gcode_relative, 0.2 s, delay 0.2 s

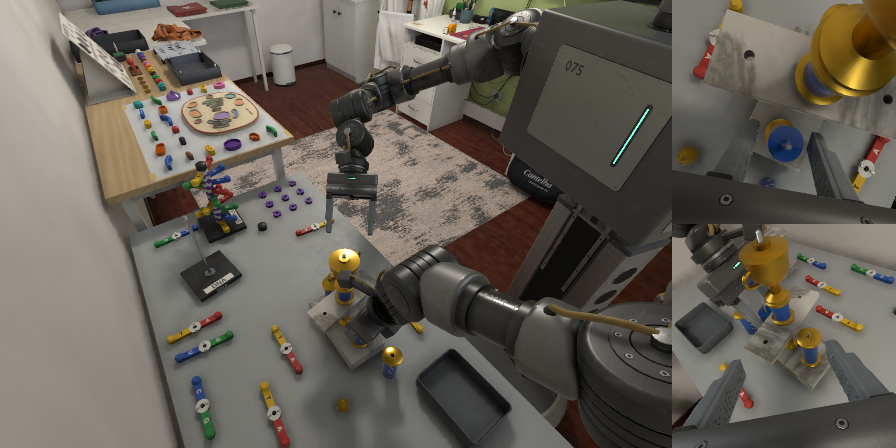R 517 -114 208, 33 75 -57, 92 -40 0, 80. L 552 55 101, 21 -35 -91, -86 -50 0, 48. Camera 687 383 727, -20 -69 -69, -95 30 -3

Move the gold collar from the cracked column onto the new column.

T2 G91 G1 X-5.1 Y9.9 Z15.5
